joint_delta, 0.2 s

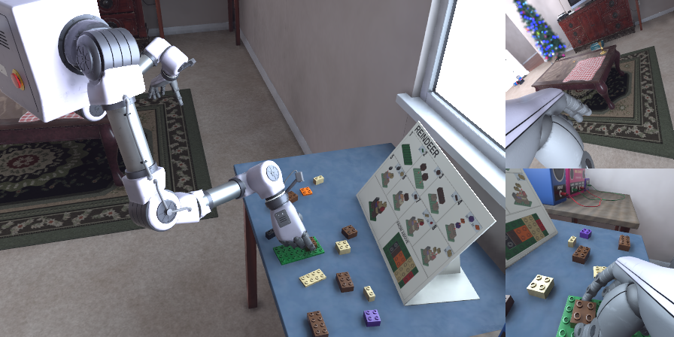R joints -10 19 88 -22 -83 145, 346 -531 766, 42 -22 -88, -61 -79 -9, 15, tips 15 25 124, 22 67 125, 5 45 63, -12 43 56, -28 40 51. L joints 18 -1 96 140 104 -98, 521 272 864, 13 0 -99, 4 -100 0, 96, tips 15 12 123, 26 -105 124, 5 -106 125, -16 -106 122, -40 -102 103. Torso joints 493. Base. Camera -391 -1037 1664, 58 56 -59, 68 -73 -2

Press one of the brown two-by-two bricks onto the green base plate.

R498503505502500496501t501500500i500501500m500500500r500500500l500500500 L500500501500501500500 B500500500
